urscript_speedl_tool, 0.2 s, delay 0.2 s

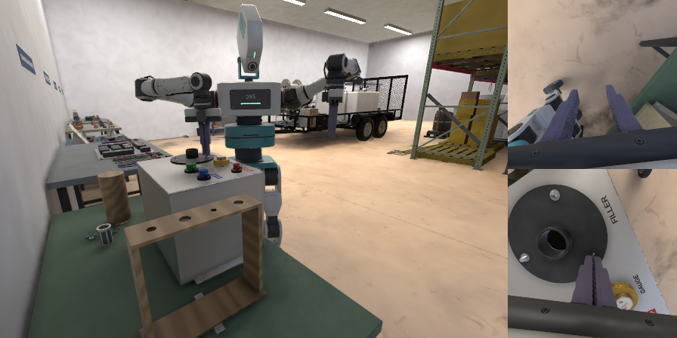R -189 193 901, 0 100 -1, 100 0 -1, 2. L 308 133 941, 0 100 0, -22 0 -98, 47. Base. Camera 522, 0 28 96, 100 2 0

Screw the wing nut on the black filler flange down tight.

speedl(in_tool([0.000, 0.000, 0.000, 0.00, 0.00, 0.02]), a=5) # right
rq_move(255) # right
speedl(in_tool([0.000, 0.000, 0.000, 0.00, 0.00, 0.00]), a=5) # left
rq_move(162) # left
set_base([0.000, 0.000, 0.00])
